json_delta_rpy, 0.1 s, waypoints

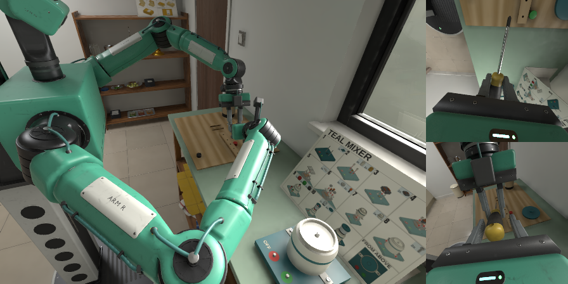R 613 -137 250, 14 90 -42, 99 -15 0, 57. L 616 -98 236, -6 -36 -93, 99 -16 0, 26. Base. Camera 275 -729 647, 30 76 -57, 94 -35 3

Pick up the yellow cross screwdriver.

{"right": {"position": {"x": -3.3, "y": 3.5, "z": 6.9}, "rotation": {"roll": -0.3, "pitch": -0.1, "yaw": -0.7}}, "left": {"position": {"x": -0.1, "y": 0.5, "z": 0.6}, "rotation": {"roll": 0.1, "pitch": -0.1, "yaw": -0.5}, "grip": 0.16}, "base": {"forward": -0.6, "left": -1.0, "turn_left": 0.0}}
